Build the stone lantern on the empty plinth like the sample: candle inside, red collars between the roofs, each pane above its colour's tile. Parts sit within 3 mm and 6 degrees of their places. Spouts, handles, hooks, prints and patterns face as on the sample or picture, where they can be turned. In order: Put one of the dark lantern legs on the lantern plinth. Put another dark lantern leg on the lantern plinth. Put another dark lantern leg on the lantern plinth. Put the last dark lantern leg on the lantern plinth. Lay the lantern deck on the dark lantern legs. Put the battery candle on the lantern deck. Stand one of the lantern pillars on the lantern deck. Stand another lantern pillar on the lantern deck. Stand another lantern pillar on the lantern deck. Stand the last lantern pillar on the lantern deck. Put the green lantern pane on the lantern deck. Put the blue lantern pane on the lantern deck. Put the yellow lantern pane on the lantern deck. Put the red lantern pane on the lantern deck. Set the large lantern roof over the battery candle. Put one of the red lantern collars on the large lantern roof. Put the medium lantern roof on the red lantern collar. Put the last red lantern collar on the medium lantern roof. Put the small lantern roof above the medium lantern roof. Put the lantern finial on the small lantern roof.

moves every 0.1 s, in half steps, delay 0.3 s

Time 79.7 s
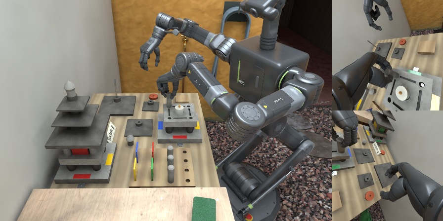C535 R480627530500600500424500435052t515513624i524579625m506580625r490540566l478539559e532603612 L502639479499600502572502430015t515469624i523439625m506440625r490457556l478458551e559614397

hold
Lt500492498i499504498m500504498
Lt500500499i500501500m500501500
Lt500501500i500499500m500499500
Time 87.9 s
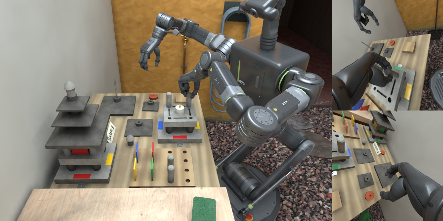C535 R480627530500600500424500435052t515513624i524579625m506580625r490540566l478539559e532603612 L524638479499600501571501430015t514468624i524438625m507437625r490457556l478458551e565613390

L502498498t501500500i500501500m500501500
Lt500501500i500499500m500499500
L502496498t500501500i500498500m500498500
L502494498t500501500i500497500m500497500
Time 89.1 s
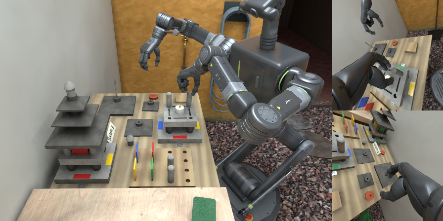C535 R480627530500600500424500435052t515513624i524579625m506580625r490540566l478539559e532603612 L522631474500600501571501430032t515476624i524429625m507429626r490459561l478460555e566610388

L467500392r500500502
L469508392l501500501
L471514394r500501501
L473522392
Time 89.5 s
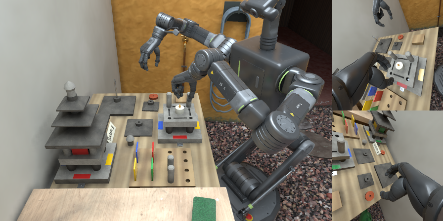C535 R480627530500600500424500435052t515513624i524579625m506580625r490540566l478539559e532603612 L516627453500600501571501430032t515477624i524429625m507429626r490459564l478460558e575611380

L475528396r500501501l500501501e532514480
L475538398498498500500
L477544400
L481554404
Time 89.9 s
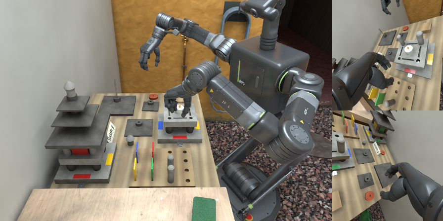C535 R480627530500600500424500435052t515513624i524579625m506580625r490540566l478539559e532604612 L509631432500600501571501430033t515477624i524429625m507429626r490460565l479460559e583615375

L483562410
L488570424
L492568442
L498560466
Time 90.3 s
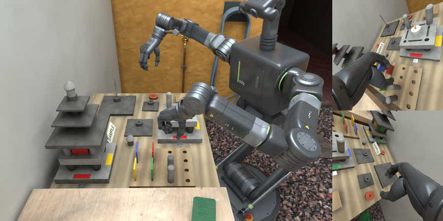C535 R480627530500600500424500435052t515513624i524579625m506580625r490540566l478539559e532604612 L504641412500600501572500430033t515477624i524429625m507429626r490460566l478461560e588619372

L500550486
L502532498
L502516500
L502504500
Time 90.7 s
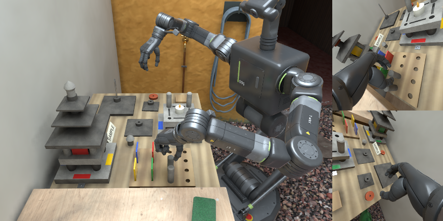C535 R480627530500600500424500435052t515513624i524579625m506580625r490540566l478539559e532604612 L502654402500600500572500430033t515477624i524429625m507429626r490460566l478461560e591626371

hold
hold
L502500500t500498500i500503500m500504499
L504502502t500493500i500509500m500506499
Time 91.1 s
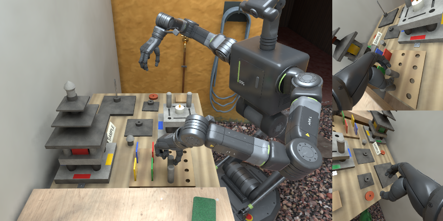C535 R480627530500600500424500435052t515513624i524579625m506580625r490540566l478539559e532604612 L502658402500600500572500430033t515477624i524429625m507429626r490460566l478461560e592628371

Lt500490501i500510500m500506500
Li500506500m500505500
Lt500496500i500504500m500505500
Lt501498499i499502499m500501499
Lt501492497i499506498m499503498r500500499l501500499
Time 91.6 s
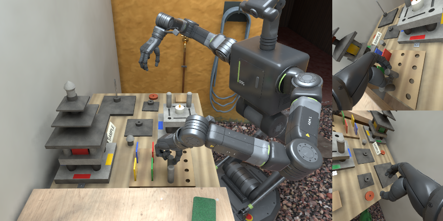C535 R480627530500600500424500435052t515513624i524579625m506580625r490540566l478539559e532604612 L503659402500600500572500430019t514470625i524437626m507435625r490460566l478461560e592628371

Lt502485495i498508497m499505497r500500497l501500497
L502492500t502484495m499506498
L502484500m500506498r500500497e498486498
L502466506i499509497r500500497l501499497
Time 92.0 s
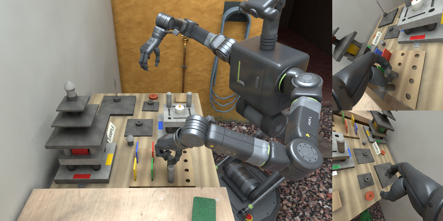C535 R480627530500600500424500435052t515513624i524579625m506580625r490540566l478539559e532604612 L503659402500600500572500430017t514469624i524438625m506437625r490460566l479461559e592628371

L502448512
L502426534t502485495r500500497
L500412554t502484495m500506498r500499497l500500498
L500408572l500500498
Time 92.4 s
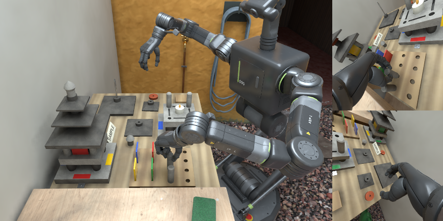C535 R480627530500600500424500435052t515513624i524579625m506580625r490540566l478539559e532604612 L503654403500600500572500430015t514468624i524439625m506437625r490460562l479461555e592626371

L500416582i498509497m500507498r500499497l500500498
L499426592
L501436602e454458528
L501454610r500499499l500499499e454464532
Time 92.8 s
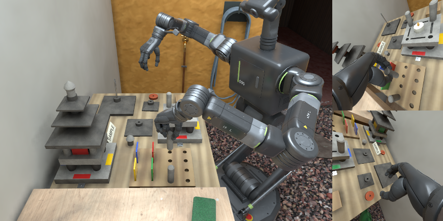C535 R480627530500600500424500435052t515513624i524579625m506580625r490540566l478539559e532604612 L502638414500600500572500430015t514468624i524439625m506437625r490459559l479460553e587619372

L501472614e452474536
L501500612e454490538
L503518606r500499499l500499499
L504532578
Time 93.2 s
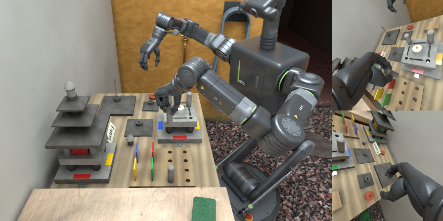C535 R480627530500600500424500435052t515513624i524579625m506580625r490540566l478539559e532604612 L502627435500600500572500430015t514468624i524439625m506437625r490459557l479460552e578612378

L504536552
L502528522
L502518508
hold
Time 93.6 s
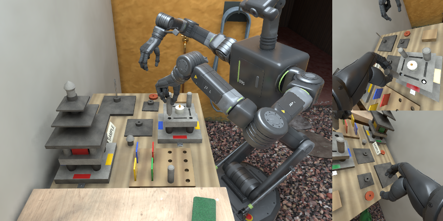C535 R480627530500600500424500435052t515513624i524579625m506580625r490540566l478539559e532603612 L502631454500600500572500430015t514468624i524439625m507437625r490458556l478459551e569611385

hold
hold
L504500498500500502500
L506506498502500504500
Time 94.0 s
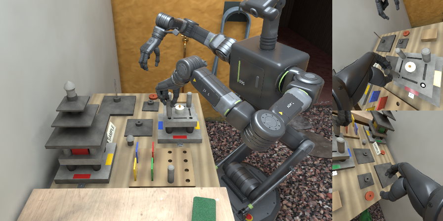C535 R480627530500600500424500435052t515513624i524579625m506580625r490540566l478539559e532603612 L502635456500600500572500430015t514468624i524439625m507437625r490458556l478458551e569614386

L506514498502500504500
L504518498
L502516498
L502512500
hold
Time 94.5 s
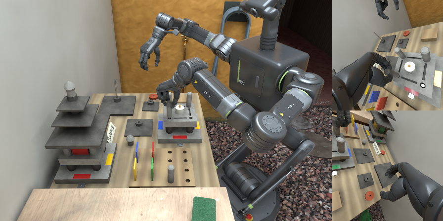C535 R480627530500600500424500435052t515513624i524579625m506580625r490540566l478539559e532603612 L502636456498600501572502430015t514468624i524439625m507437625r490458556l478458551e570615385

L504502498
hold
hold
hold
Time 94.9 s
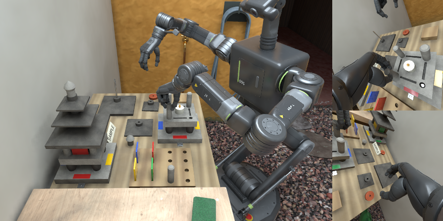C535 R480627530500600500424500435052t515513624i524579625m506580625r490540566l478539559e532603612 L502639456498600501572502430015t514468624i524439625m506437625r490458556l478458551e570617385

hold
hold
hold
hold
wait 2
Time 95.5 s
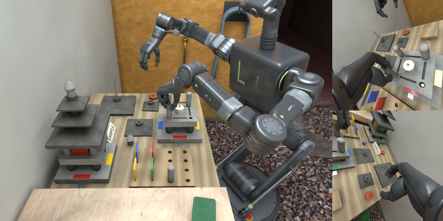C535 R480627530500600500424500435052t515513624i524579625m506580625r490540566l478539559e532603612 L502639456498600501572503430015t514468624i524439625m506437625r490458556l478458551e570617385

L502500498t503488497i498507498m500505498
Lt501496499i499502499m500502499
L502498500t500501500i500499500m500499500
Lt500501500i500499500
L502494498t500502500i500498500m500498500
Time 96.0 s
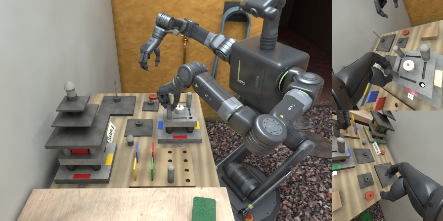C535 R480627530500600500424500435052t515513624i524579625m506580625r490540566l478539559e532603612 L502639456498600501572502430015t514468624i524439625m507437625r490458556l478458551e570617384

L502488498t500502500i500498500m500497500
L502472496t500506500i500493500m500494500r500501501l500501501
L502456490t500506500i500493500m500494500r500503503l501503503
L496444466t501505500m500496500r500502506l500501504
L492446440l500501503
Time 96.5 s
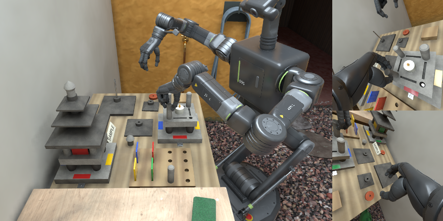C535 R480627530500600500424500435052t515513624i524579625m506580625r490540566l478539559e532603612 L502638456498600501572502430021t514471624i524436625m507435625r490458556l478458551e570616385

L491456412l500500506
L495474394r500500502
L497496388500500498500r500500502e538500468
L501512386r500500502
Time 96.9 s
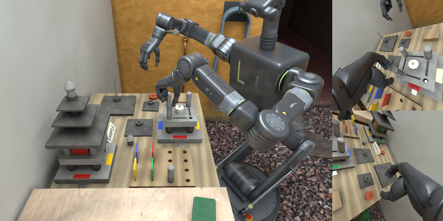C535 R480627530500600500424500435052t515513624i524579625m506580625r490540566l478539559e532603612 L501629450498600501572502430032t515477624i524429625m507429625r490460561l478460554e571612384

L503526388498500498500r500500502
L507536392r500500502
L509548394
L511554400
